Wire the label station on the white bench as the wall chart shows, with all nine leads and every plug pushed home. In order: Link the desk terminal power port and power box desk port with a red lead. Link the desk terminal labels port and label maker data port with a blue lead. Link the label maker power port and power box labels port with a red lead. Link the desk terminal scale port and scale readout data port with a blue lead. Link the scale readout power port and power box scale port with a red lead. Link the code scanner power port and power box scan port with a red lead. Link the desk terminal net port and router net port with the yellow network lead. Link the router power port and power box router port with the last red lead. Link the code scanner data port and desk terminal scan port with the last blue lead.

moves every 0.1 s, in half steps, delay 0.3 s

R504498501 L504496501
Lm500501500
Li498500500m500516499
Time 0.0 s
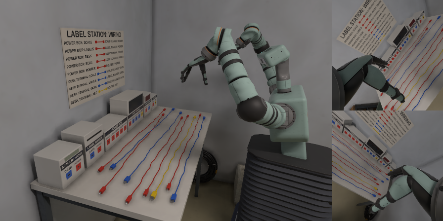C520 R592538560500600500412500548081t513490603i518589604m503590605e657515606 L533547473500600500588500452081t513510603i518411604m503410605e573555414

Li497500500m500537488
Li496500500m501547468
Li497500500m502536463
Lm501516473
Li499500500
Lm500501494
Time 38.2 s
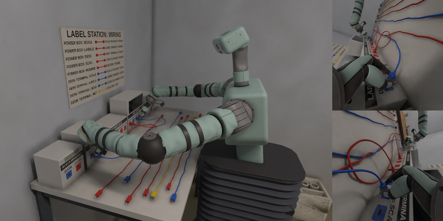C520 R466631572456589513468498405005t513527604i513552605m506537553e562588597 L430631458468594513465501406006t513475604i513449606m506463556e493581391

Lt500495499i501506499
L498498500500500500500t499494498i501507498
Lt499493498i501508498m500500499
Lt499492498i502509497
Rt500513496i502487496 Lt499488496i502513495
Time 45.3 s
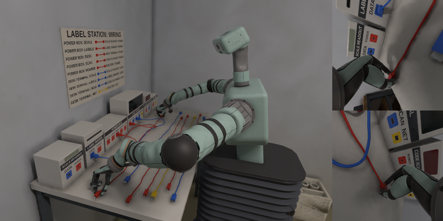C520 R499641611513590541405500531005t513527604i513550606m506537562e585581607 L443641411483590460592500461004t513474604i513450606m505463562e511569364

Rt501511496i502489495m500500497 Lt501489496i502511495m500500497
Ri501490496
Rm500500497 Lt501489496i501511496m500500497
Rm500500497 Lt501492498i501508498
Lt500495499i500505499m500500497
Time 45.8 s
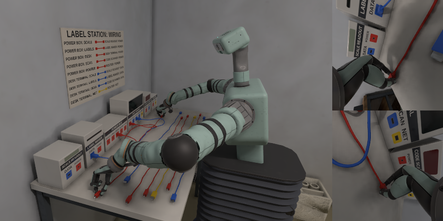C520 R499641611513590541405500531003t513527604i514548605m506537561e585581607 L443641411483590460592500461003t513473604i514452605m505463560e511569364

R502494498 L502494500i501505499
R499476494502496500500m500500497 L502476502500502500500m500500498
R495452485502490500500t501509497i501492497 L503454507500506500500
R489432470500482500500t501507498i501494498 L504432513500514500500
R486424455498474500500m500501498 L504420523500522500500
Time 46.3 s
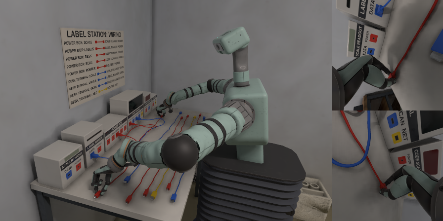C520 R499640611513590541405500530003t513527604i513548605m506537557e585580607 L443640411483590460592500461003t513473604i513451606m505463556e512568364

R480426441500468500500i501492498 L502422533500528500500t501494499
R474436432500464500500t501509498i501491497 L503434539500532500500t502493498i501507497
R470454423500464498500i502490496 L502452545500534500500t501494499i500506498
R467468416500464500500t502510497i502490496 L503470551502536500500
R464482408498464500500t502511497 L502486553502536500500
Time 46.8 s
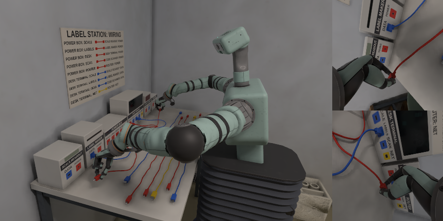C520 R495622599503590544400500508003t513528604i513549605m506538553e584573608 L443622418476590464583500444003t513473604i514451606m505463556e514559362

R463490406498464500500t501510497i501492497 L502492553500534500500t501493498i501507498
R461494403500464500500t501506498i500495498e445516479 L504494556500534500500t501495498i501506498
R463496404500464502500t501507498i501494498 L504496556502534500500
R463496406498464502500t501508498i501492498 L505498552502534500500
R463498406498464500500t501509497 L503500549500534500500i501505499
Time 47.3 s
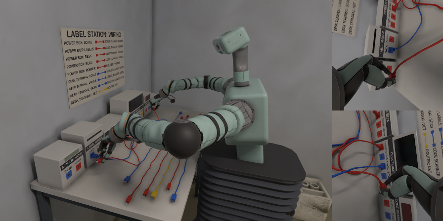C520 R484617575489590543404501474003t513527604i514548605m506538553e571576604 L443617432465590473560500420003t513473605i513451606m505463556e511560365

R463498406500464500500t501508498 L501500547500534500500t501494499m500500501
R463500406500464502500i502491497 L504502545502536500500
R463502406498464502500t502509497i502490496 L504504542502536500500t501493498i501507497m500500499e480508521
R465504406498464500500t503510497i502489496 L503504539500534500500t501492498i501508497
R463506406500462500500 L502504541500534500500t501494498i501505498
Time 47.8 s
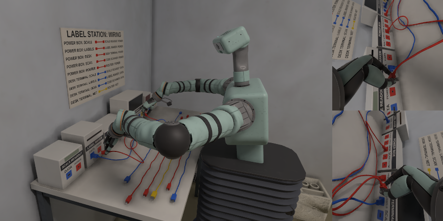C520 R473617548475590536418501443003t512528604i513549606m506538553e555581595 L443617447459590486531500405003t513473604i514451606m505463556e505564370

R463506406500462502500i501490497 L502504541502534500500t501493498i501506498
R462506407498464502500t502511497 L503506539500534500500t501492498i501507498
R462506407498464502500 L503506539500534500500i501509497m500500499
R462508407500464502500 L502508541500534500500t501490497i501510497
R463514414500466502500 L500514541502534502500t501489497i501511496m500499498
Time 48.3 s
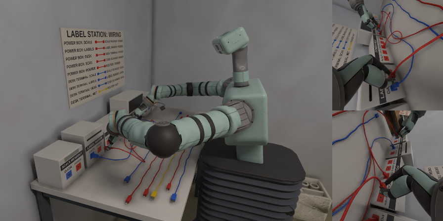C520 R462619521465590525443501418003t513527604i514548606m506538553e540584580 L443620458457590501498500400003t513473604i514451606m505463555e500567377

R464534442498476502500 L490534533502524502500i502511496
R465552471498486502500 L481550523500512500500
R466542496 L477540516
R472522509 L475518512500502502500
R486508510 L487504506
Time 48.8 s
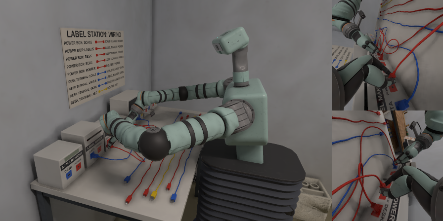C520 R451626500459590514468500405003t513528604i513549606m506538553e530588561 L441626468459590513471501404003t513473604i513452606m506462553e495577386

hold
Rt501508498i502491497 L502496500t501490497i501509497
R504496503t501505499i501494498 Lt501494498i501506498
Rt500504499i500495498m500499501 Li500505499m500501501
Rm500499502 Lm500501502
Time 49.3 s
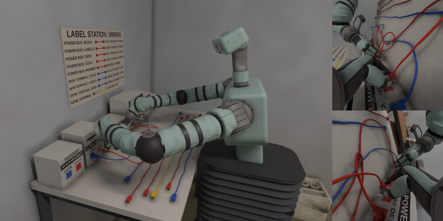C520 R445631500458590513470500405003t513528604i513549606m506538553e529589558 L436631470459590513470500405003t513473604i514452606m506462553e493580389

R504496503 Lt501494499m500501503
Rm500500502 Lt501495499i501506498
hold
hold
R500496502502500502500 L500496502500502500500
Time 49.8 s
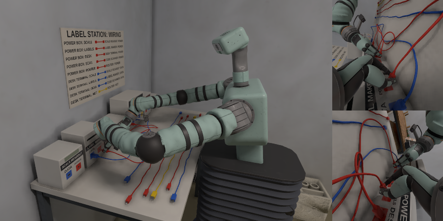C520 R445631500458590513470500405003t513527604i513549605m506537555e530589558 L436631470459590513470500405003t513473604i513451606m506463555e493580389

R496498501502502502500 L497496506500504500500
R494498501502502502500 L495496507500504502500
R493496503 L493496505
R495496505500500502500 L493496505
R495496505 L493496505
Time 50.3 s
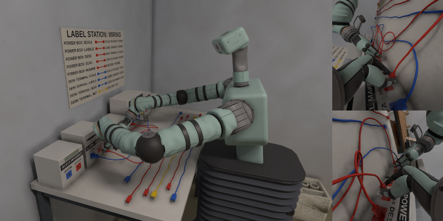C520 R444631501458589514469500405003t513527604i513549605m506537556e529589557 L435631471459590514468500405003t513473605i513451606m506463556e493581391

hold
R500498502t501506498i501495498 Lt499494498
Rt500507498i501493498 Lt499493498i501507498
Rt500508498m500500499 L500498502t499492497i501508497m500500499
Rt500512496i502488496 Lt500488496i502512495
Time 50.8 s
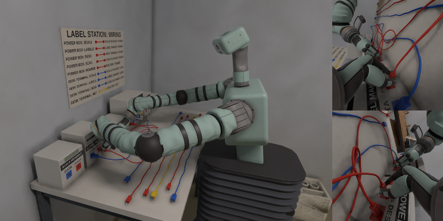C520 R443631501457589514469500405003t513527605i513549605m506537556e529589556 L433631472458590514467500405003t514473605i513451606m506463556e492581393

R499498504500500502500t502521491i504479490 L498498502500502502500t501479491i504521490
R499498506501498504500t503531484i506469482 L496498501500504502500t503469484i507530482
R497498506501496504500t503531483m500500499 L496498499502506502500t503467483i507531481m500499499
R497498506502496502500i506469481 L496498501501506504500m500499498e499500508
R497500507502496502500t503530484m500501498 L494498501501504504500t503469484
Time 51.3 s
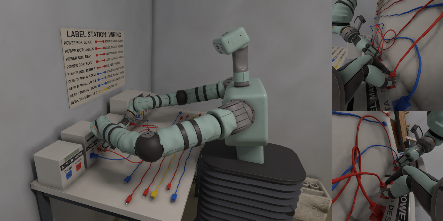C520 R442631501456589514469500405002t514529604i514548605m506537555e529589556 L433631472458590515466500406002t514472604i514452605m506463555e492582393

R495500507499496504500 L492498500502504502500
R492500509500496502500 L491500502500504502500
R490498510 L487500504500504502500
R486500510 L483500503500502500500
R484500511500500500500 L483500505
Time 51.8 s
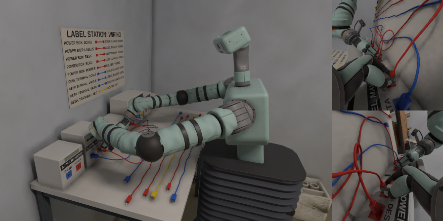C520 R442631502453587513473500404001t515530604i514548605m506538553e529590555 L432631471457588518462500408001t515471604i513452605m506462553e492582394

R488500510 L487498504
R492500509500500502500 Lt500470484
R492500509
hold
Rt500523490i504475487 Lt499477490i505525487
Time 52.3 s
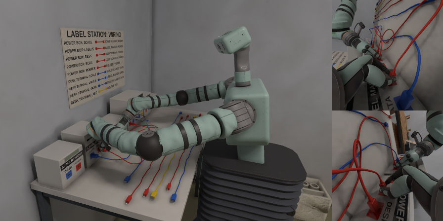C520 R440631502453588512475500403001t516530603i514549605m506538553e528589554 L431631472457588519460500408001t517470604i514452605m506462553e491583396

R499500504t499508497i501491497 L498498502t499492498i501509497
R506500501t500499500i500501500 L504498501t500501500i500499500
Rt500499500i500501500 L504498501t500501500i500499500
R504494501 L504496501t500501500i500498500
R513474498 L508484500t500502500i500498500
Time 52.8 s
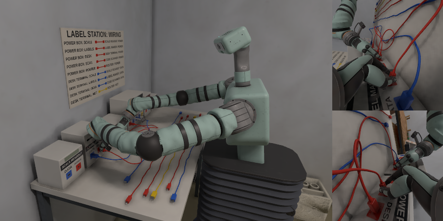C520 R441631502453587512475500403003t516529604i514550606m506538553e529590555 L431631472457588518460500408003t516472604i513451606m506462553e491582395

R525450495500502500500t500497500i500502500 L513470498500496500500t500505500i500494500m500500501
R542432494500504500500t499492500i500507499m500499504 L514466499500488500500t498506500m500499503
R555426498500508500500t498497501i499504500m500498506 L514470499500482500500t497503500i499497500m500500504
R562440528500512500500t498495501i499505500m499498506 L513478498500478500500i499498499m500501506
R562462560498516498500t498498500m499500505 L513482498500476500500t498500500
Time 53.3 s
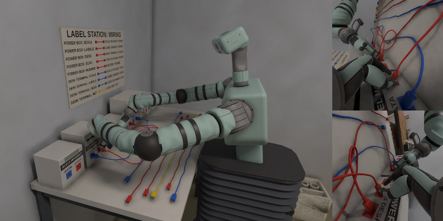C520 R445623501453587513473500404008t516525604i514553606m506538553e530586561 L432627472456588517464500407011t516477604i513445606m506462554e492579392

R558480582498520498500m500500504e546486580 L512484500500476500500i500499500
R552492593498522498500t499499500m500500502 L512484500500476498500m500500502
R549498595498520498500m500500502 L512484500500474498500
R549498595500520498500 L513484498500474500500t499501500
R549498597500520498500 L513484498500476500500m500500501
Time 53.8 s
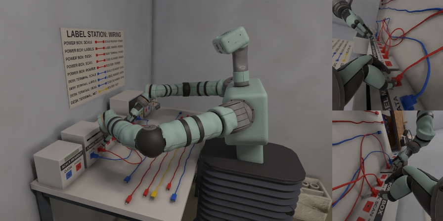C520 R460614517455587520458499409014t513521604i513558606m505536561e540581581 L435623471454589507486500401013t513478604i513443605m506463560e493573388

R547498596498520498500 L510484500500474500500e497480504
R547500594498522498500 L510486500500474500500
R547500596500522498500 L513486498500474498500
R547498596500520498500 L513484498500474498500
R547500594500520498500 L511486498500474500500
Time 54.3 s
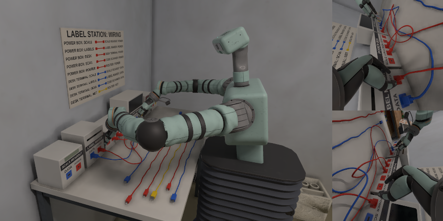C520 R473614543461588527441499419014t513520605i513558606m505536562e559579598 L437619470454589495511500401013t512479604i513443605m506463562e494567386

R547500594500522500500 L511486498500474500500
R547498594500522500500 L510486500500476500500i500499500
R547498594500522498500 L512486500500476500500
R546498592498524498500 L513486498500474500500
R546498592498526500500 L513488496500474498500
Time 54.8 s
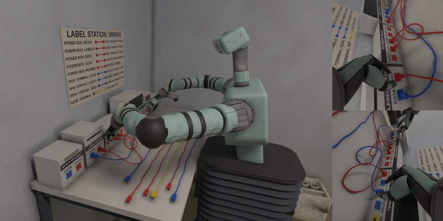C520 R486614570467588534426498432014t513520605i513558606m505536562e580573607 L440616470457589485534501406013t512479604i513443605m506463562e493566387

R546498592500528500500 L515492497500474498500
R546496592500532498500 L519494497500474500500
R546498592500532498500 L519494497500476500500
R546498592500532500500 L521496498500476500500
R546498592500534500500 L523500496500474500500
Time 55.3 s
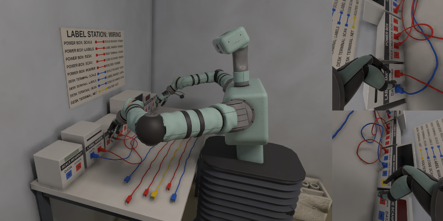C520 R498615596477589540412498453014t513520605i513558606m505536562e598563609 L444614469463589475556501417014t512479604i513442605m506463562e492565389

R546498592500534498500 L523500496500474500500
R545496594500532498500 L525500497498474498500
R545496594500532500500 L525500497498474498500
R546498592500534500500 L525500497500474500500
R546498590498534498500 L523500496500474500500
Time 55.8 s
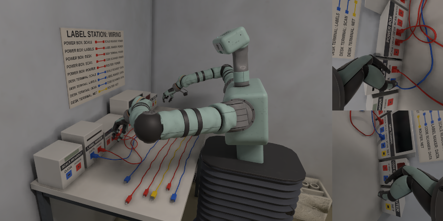C520 R511615623491589544402499482014t513520605i513558606m505536562e608554608 L450614468470590467575501433014t512479604i513442605m506463562e490565393

R546496592500532498500 L523500496500476500500
R546496592500532500500 L521502496500476500500
R544498590500534500500 L517508497500476498500
R541506583500534498500 L511516498500478498500
R533516571500530498500 L504522499500482500500
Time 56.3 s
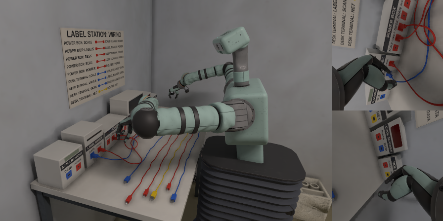C520 R523615649505590543401499513014t513520605i513558606m505536562e611552607 L456615467479590462588501453014t512479604i513442605m506463562e488564399

R519524540502518500500 L502524498500490500500
R506530509502508500500 L503520496500496500500
R503518496 L503510496
hold
hold
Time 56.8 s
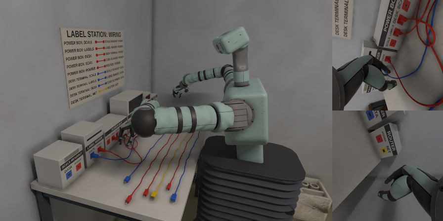C520 R530621664515590540406500535014t513520605i513558606m505536562e609557608 L458621467485590459594500465014t512479604i513442605m506463562e487567403

hold
hold
R500496498
L501498496
hold
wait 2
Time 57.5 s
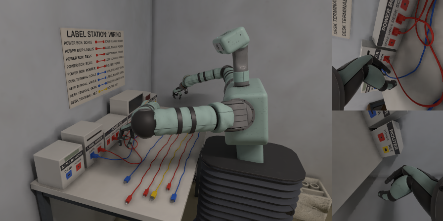C520 R530622664515590541406500535014t513520605i513558606m505536562e608557608 L457622467485590459594500465014t512479604i513442605m506463562e487567403

B498503500
B491513502
L503496493500500500500 B482526503
L505494485 B476536504
B472542505
B471543505
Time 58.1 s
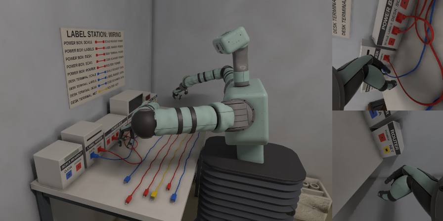C520 R530624661515590540406500534014t513520605i513558606m505536562e610557601 L458622464485590459594500466014t512479604i513442605m506463562e490567395

B474538505
B481528504
B490515502
hold
hold
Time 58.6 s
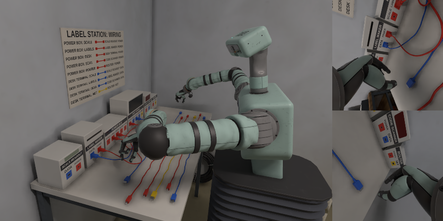C520 R535621632514590542405500533014t513520605i513558606m505536562e614558578 L466622434486590459595500467014t512479604i513442605m506463562e497567370

hold
hold
hold
hold
hold
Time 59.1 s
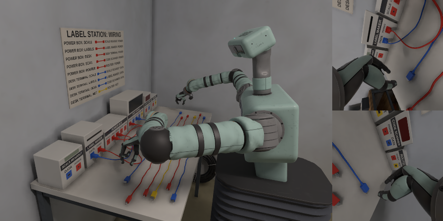C520 R535623632514590541405500532014t513520605i513558606m505536562e614557577 L466622433486590458595500468014t512479604i513442605m506463562e498567369

hold
hold
R503498496 L502500498
R503512496 L502514498
R502530498 L500532498
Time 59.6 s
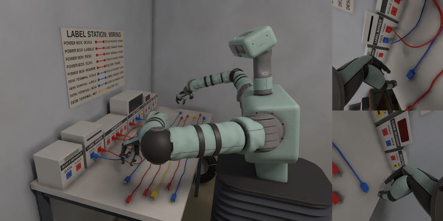C520 R535622631514590541405500532014t513520605i513558606m505536562e614557577 L467622432486590459595500468014t512479604i513442605m506463562e498567369

R502546500 L498548502
R500556502 L497556504
R500554500 L500556502
R502544498 L502546498
R503530496 L503532496
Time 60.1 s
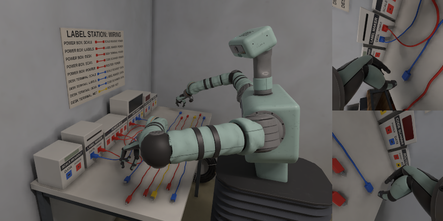C520 R535631631514590541405500532014t513520605i513558606m505536562e612563578 L466631433486590459595500468014t512479604i513442605m506463562e498573371

R503518496 L502520498
R503506496 L502508498
hold
hold
R500496498t500503500i500496500 Lt500498500i500503500
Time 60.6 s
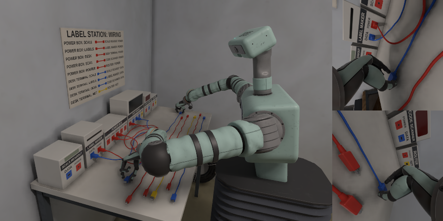C520 R535641632514590541405500532014t513520605i513558606m505536562e611569578 L466641433486590459595500468014t512479604i513442605m506463562e498579372

Rt500505500i500494500 Lt500496500i500506500
Rt500505500
Rt500505500i500494500 Lt500496501i500506500
Rt499505500i500494500 Li501506500
Rt500501499i500497499 Lt500496500i501507500
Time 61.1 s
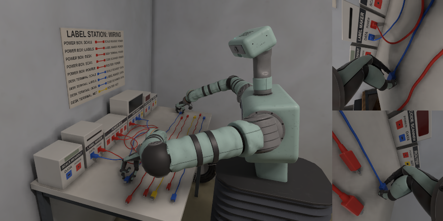C520 R535641632514590541405500532008t513524605i513554606m505536562e611569578 L466641433486590459595500467009t513476604i513446606m506463562e498579371

Rt500505498i501494497m500500499 Li501505499
Rt501509497i502490496m500500497 Lt501493498i502508497m500500499
Rt501510497 Lt501489496i502512495m500500497
Rt501506499i501495499m500500497 Lt501488496
Rt501505499i500496499m500500497 Lt501487496i502513496m500500497
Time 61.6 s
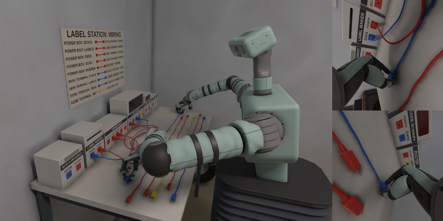C520 R535641632514590541405500532006t513525604i513551605m505536561e611569578 L466641433486590459595500467006t513474605i513449606m506463562e498579371

Lt501491498i501509498m500500497
Rm500500498 Lt501494499i501506499
Lt501492498i501507498m500500497
Lt501492498
Lt501491497i501508497
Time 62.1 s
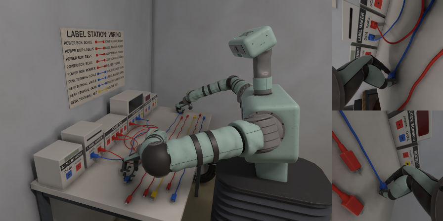C520 R535641632514590541405500532006t513525604i513551605m505537557e611569578 L466641433486590459595500467006t513475605i513449606m506463557e498579371

Lt501492498i501506498
R501496494
R501494492 Lm500500501
hold
hold
R499474494500496500500 L500476498500506500500
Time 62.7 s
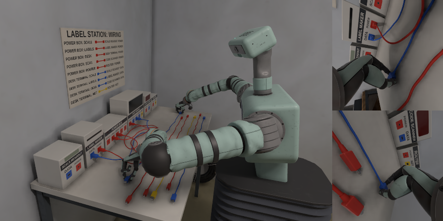C520 R535641631514590541405500532006t513525604i513551605m505537557e611569578 L466641433486590459595500467006t513475605i513449606m506463555e498579371

R494450487500490500500 L499454496500512500500
R490432476500480500500 L498442491502520500500
R486424467500472500500 L496438489502528500500
R481426460500466500500t500506498i501495498 L494438489500532500500
R476436455500464500500t500507498i501493498m500501498 L492442488500534500500t500491498i501508498
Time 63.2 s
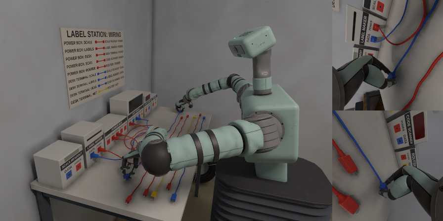C520 R534634629512590542404500527006t513525604i513551605m505537557e613562577 L466635433483590460592500461006t513474605i513449606m506463556e499574367

R471450450500462500500t500508498i501492498 L488450488500534498500t501490497i502510497m500500499
R468462443500462500500t500509498i501491498m500500498 L486460485500534498500t501490497i502511497m500500498
R463474436498462500500t501510497i502490497m500500498 L483468481500534500500t501489497i502512496
R460484429498464500500t501511497 L482476478500534500500t501488496i501513495m500500498e522478459
R459490427500464502500 L478486476500536500500
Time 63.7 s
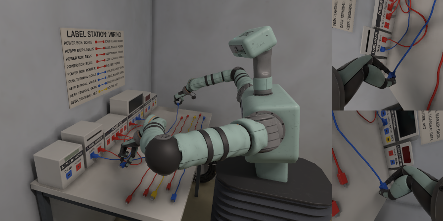C520 R527618618498590544400500495006t513526604i513551605m505537555e616554576 L463620430472590467576500435005t513474605i513449606m506463555e503565355

R459490427500462502500t501509497i501492497 L476490475502536500500
R458492429498462500500t501510497i501491497 L477492473502534500500i502512496
R458494429498464500500t501507498i500494498 L479494474500534500500
R459496427500464500500t501504499i500496499 L478496476500536500500
R460496429500464502500m500500501 L478498478500536500500
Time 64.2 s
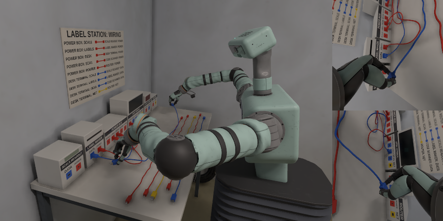C520 R515615599483590540408500460006t513526604i514551605m505537553e612558577 L457616425462590478550500413005t513474604i513450605m506463553e509561345

R460498429500464502500m500500502e459532502 L480500478500534500500
R458500429500464500500e455534500 L480502478500534500500
R458502429498464500500e445538498 L480504478500536500500
R458504431498464500500 L481504480500536500500
R458506429500462500500 L481504480502536500500
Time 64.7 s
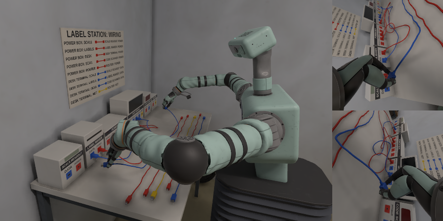C520 R503615579470590532427500432006t513526604i513552606m505537555e603567578 L450616419458590491520499402005t513474604i513449606m506463553e513560341

R460504431500464500500t500506499i501493498 L481504480502536500500
R462504434500466502500t500507498i501492497 L483504481500534502500
R465502438500468502500t501508498i502491497m500500499 L485502483500530502500
R472500452500476500500t501510497i501491497m500500498 L490500488500524500500
R484500468500484500500t502511497i502490497 L495500493500516500500
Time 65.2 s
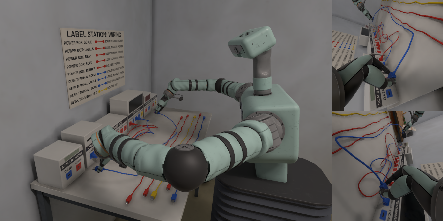C520 R491617560461590520455500411006t513526604i513551605m505537555e588576575 L444618414458590506486500401005t513474604i513449606m506463553e512566342

R493498484t501509498i501492498 L499498496t501491498i501509498
R499496496500498502500t501505499i501495499 Lt501494499i501506499
Rt500504499i500495499m500500501 Li501507498m499500501
R504498501500500500500m500500502 Lm499500502
Rt501504499
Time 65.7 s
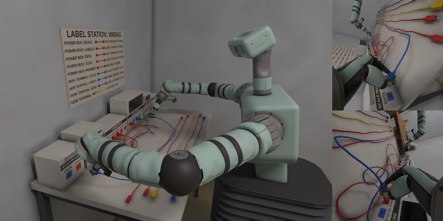C520 R485618550458590513470500405006t513526604i513551605m506537553e580579572 L442619412459590513471500404005t513474604i513449606m506463553e510569344

hold
L502498500
R504498501
hold
L502496500
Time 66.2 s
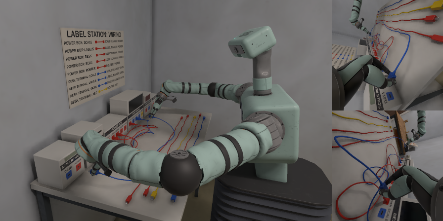C520 R485618550458590513471500404006t513526604i513551606m506537555e580579572 L442619412459590512471500404006t513474605i513449606m505463555e510569344

hold
L502496500500502500500
B501500500
B509499499
B521498499
B532497498
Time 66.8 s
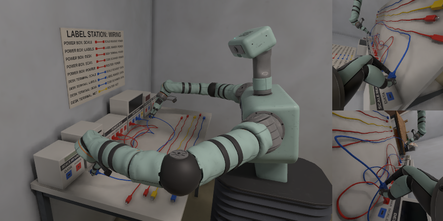C520 R485619550458590513471500404006t513526604i513551606m506537555e581580573 L442619412459590513470500405006t513474605i513449606m505463555e510569344

B535497498
B528498498
B515499499
hold
hold
